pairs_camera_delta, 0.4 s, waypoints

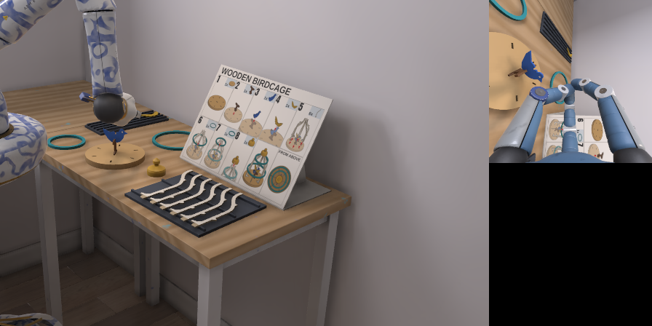R -331 -149 1651, -5 -8 100, 75 -66 -1, 0, tips 0 -1 142, 10 3 147, -10 4 147. Base. Camera 1478, 6 -92 -38

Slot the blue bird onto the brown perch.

position x=+19 y=-19 z=+26 rotation rx=-28.8 ry=+13.3 rz=-4.3 thumb thumb_x=+0 thumb_y=-1 thumb_z=+1 index index_x=-8 index_y=-2 index_z=-4 middle middle_x=+8 middle_y=-2 middle_z=-4 | base forward=+0 left=+0 turn_left=+0.0
